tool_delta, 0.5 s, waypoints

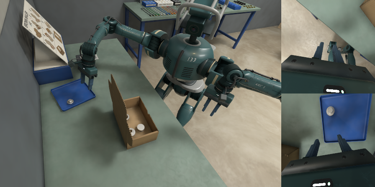R -253 614 656, -17 97 -20, -74 0 68, 59. L 371 558 464, -13 98 -16, -77 0 64, 30. Base. Camera 717, 6 71 70, 100 -9 0

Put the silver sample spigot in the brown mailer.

R558525533517501435500 L500500500 B500500500
